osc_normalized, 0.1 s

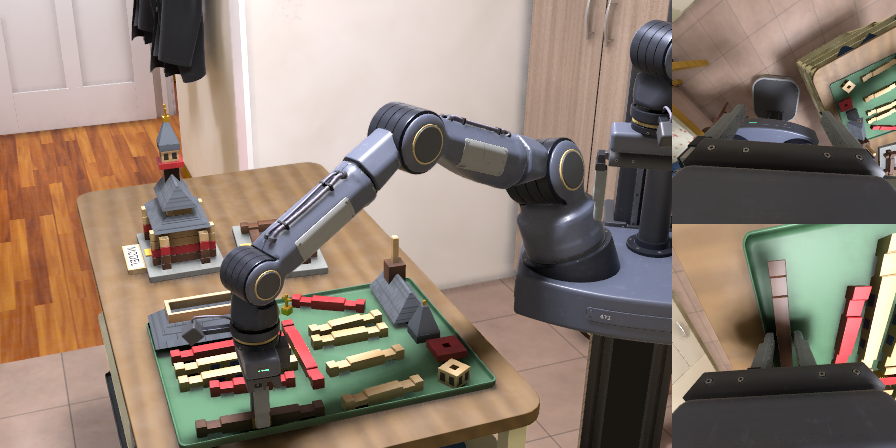R 535 -565 27, 0 0 -100, -87 -49 0, 28. L 373 -58 319, 0 0 -100, 0 -100 0, 110. Base. Camera 1584 -170 838, -88 -23 -42, -25 97 -1

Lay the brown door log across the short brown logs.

[0.000, 0.000, 0.000, 0.000, 0.000, 0.000, 0.85, 0.000, 0.000, 0.000, 0.000, 0.000, 0.000, -1.00, 0.000, 0.000, 0.000]
